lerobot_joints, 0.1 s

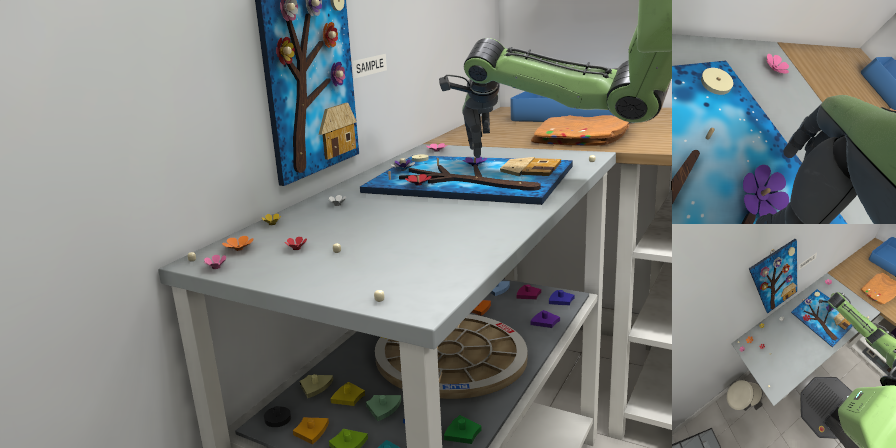R joints 13 33 96 -93 61, 496 -444 56, -2 0 -100, 43 -90 -1, 42, tips 15 8 124, 15 86 125, 6 43 74, -10 40 66. Torso joints 715. Base. Camera 42 912 379, 50 -81 -32, -86 -49 -10
{"j1.pos": 13.1, "j2.pos": 33.1, "j3.pos": 95.8, "j4.pos": -92.8, "j5.pos": 61.1, "grip.pos": 44, "thumb_x.pos": 15.3, "thumb_y.pos": 7.5, "thumb_z.pos": 124.0, "index_x.pos": 15.0, "index_y.pos": 85.8, "index_z.pos": 125.2, "middle_x.pos": 6.1, "middle_y.pos": 43.4, "middle_z.pos": 74.1, "ring_x.pos": -10.0, "ring_y.pos": 39.9, "ring_z.pos": 65.7, "t1.pos": 714.9, "forward.pos": 0.0, "left.pos": 0.0, "turn_left.pos": 0.0}

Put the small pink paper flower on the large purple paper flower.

{"j1.pos": 15.5, "j2.pos": 34.6, "j3.pos": 94.1, "j4.pos": -97.4, "j5.pos": 65.7, "grip.pos": 37, "thumb_x.pos": 15.3, "thumb_y.pos": 13.5, "thumb_z.pos": 124.0, "index_x.pos": 15.0, "index_y.pos": 79.8, "index_z.pos": 125.2, "middle_x.pos": 6.1, "middle_y.pos": 43.4, "middle_z.pos": 74.2, "ring_x.pos": -10.0, "ring_y.pos": 39.9, "ring_z.pos": 65.8, "t1.pos": 714.9, "forward.pos": 0.0, "left.pos": 0.0, "turn_left.pos": 0.0}
